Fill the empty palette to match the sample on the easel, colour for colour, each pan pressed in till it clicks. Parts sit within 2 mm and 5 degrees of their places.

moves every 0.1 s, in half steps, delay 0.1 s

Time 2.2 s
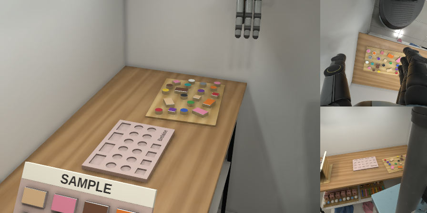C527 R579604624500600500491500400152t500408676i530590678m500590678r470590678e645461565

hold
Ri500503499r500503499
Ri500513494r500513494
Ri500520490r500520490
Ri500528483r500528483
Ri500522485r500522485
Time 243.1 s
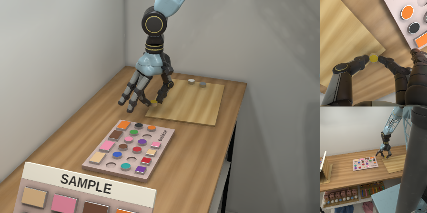C527 R496658574500600500414501449023t500476676i530606670m500522678r470609669e569499569

R453500367498498500500
R455500367
R455500367500498502500
R454500365500498502500e469516430
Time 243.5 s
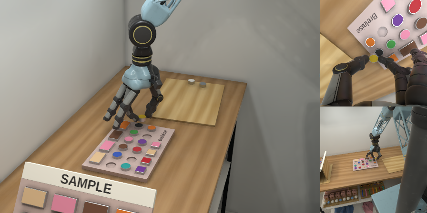C527 R486658546501600500414500449023t500476676i530606670m500522678r470609669e561500554

R454500365
R453500368
R453500367
R457500369500498500500
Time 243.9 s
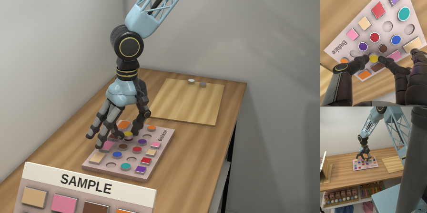C527 R477658518500600500415500448023t500476676i530606670m500522678r470609669e555504539

R459500380
R466500399500498502500
R475500429
R487500459
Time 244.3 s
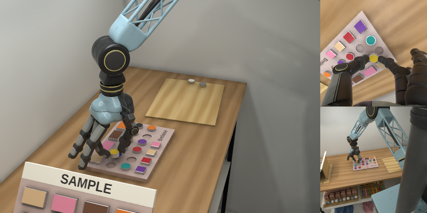C527 R469658495500600500415500447023t500476676i530606670m500522678r470609669e549510524

R495500483
hold
hold
hold
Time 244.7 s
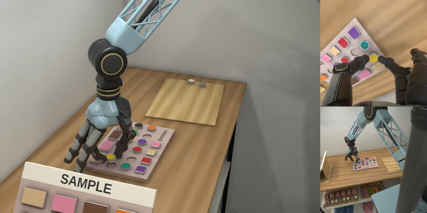C527 R468658491500600500415500447023t500476676i530606670m500522678r470609669e548512521

hold
R500508502
R499516504
R500522502
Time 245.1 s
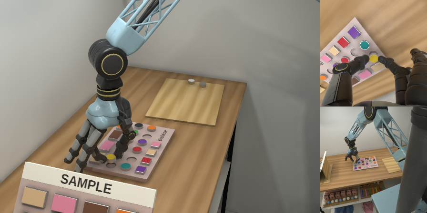C527 R468659492500600500415500447023t500476676i530606670m500522678r470609669e548512521

R500522500t500503499i500499501m500494498r500504498
Rt500501500i500499500m500498500r500501499
Rt500499500i500500499m500501500r500499500
Ri500501500r500497502
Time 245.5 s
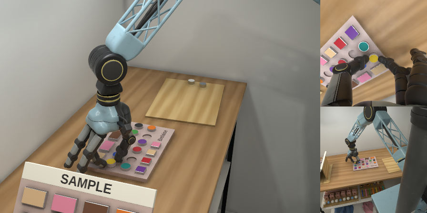C527 R468662492500600500415500447024t500475676i530605671m500523679r470610668e547514521

Rt500499500m500501500r500496503
R500502502t500499500m500501500
Rt500497500i500499500m500504500r500498501
Rt500495500m500505500r500501499
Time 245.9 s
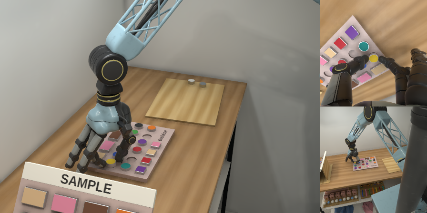C527 R468662492500600500415500447026t500474676i530607670m500524678r470607671e547514521

Rt500495500m500505500r500502499
Rt500495500m500504500r500503498
Rm500503500r500502499
Rt500497500
R500498500t500499500i500519487m500500499r500512491
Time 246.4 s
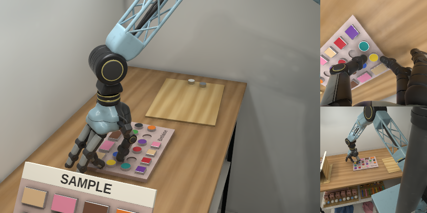C527 R468663492500600500415500447036t500469676i530606670m500529678r470610669e547514521

R500492500t500504499i500515490m500494498r500513490
R502484500500500498500t500505499i500505497m500493498r500507494
R515478509503500492500i500494504m500494499r500499500
R526480514506500489500t500499500i500505496m500503501r500506495
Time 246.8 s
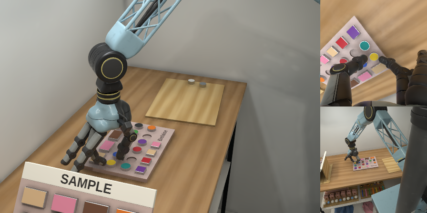C527 R469660492501600500415501447029t500472675i530618662m500524676r470618663e547513521

R526498514506500491500t500498501m500504502r500506495
R517516509505500495500t500498501
R508524503503500496500r500505496
R502522500i500501499
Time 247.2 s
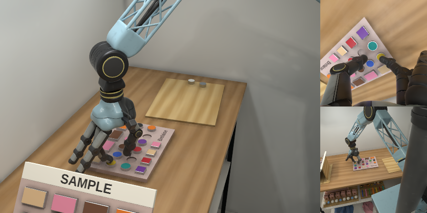C527 R473660494506600504415507447032t500471676i530624658m500526677r470619662e548512521

R504522501r500505496
R504520501m500502502r500503497
Rm500503503
Ri500502498m500504504r500502498
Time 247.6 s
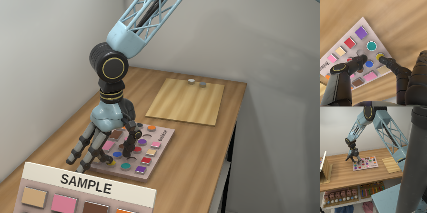C527 R472661494505600503415506447031t500471676i530623658m500525676r470623659e548513520

R506516503m500505504
R506502503m500506504
R506488503m500506504
R507484507498500502500m500505503
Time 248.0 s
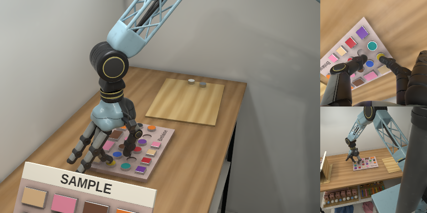C527 R473660495506600503415507447033t500471676i530623659m500527678r470623659e548513521

R510482516494500509500
R527484547494500509500m500499499
R542488578497500506500m500497498
R556492605
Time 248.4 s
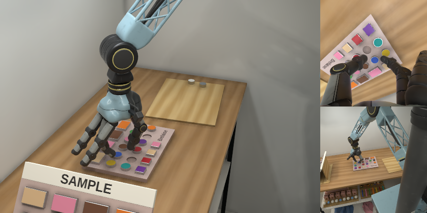C527 R476657501501600501415501447036t500471676i530623659m500530679r470623659e552507525

R563494618498502500500
R567496623
R566496625e540468578
R565496622e540472576
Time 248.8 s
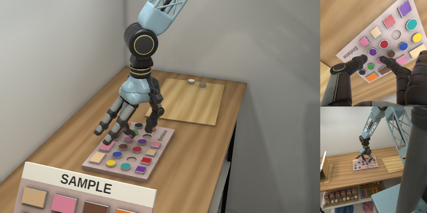C527 R489656525500600500415500448034t500471676i530623659m500527678r470623659e559498538

R567498623500502500500e541474572
R565498622e541478568
R567500623e541482568
R567500623500502498500e543486568
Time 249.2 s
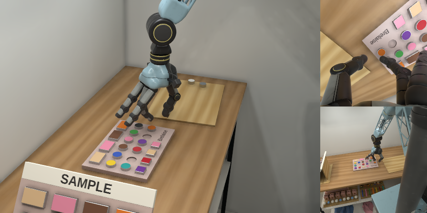C527 R502656550499600499415499448034t500471676i530623659m500527678r470623659e568493553

R565500622e543488568
R565500622e545492568
R565502622e545494568
R567502623e547498569
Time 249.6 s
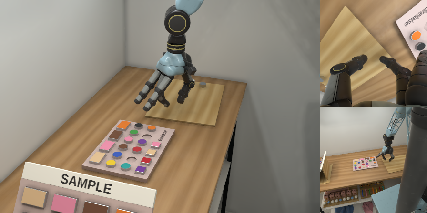C527 R516656575500600499414500449034t500471676i530623659m500527678r470623659e577490568

R567502623500502500500e550500567
R565504622e550504567
R565504622e550506565
R565506622502502498500e550510565
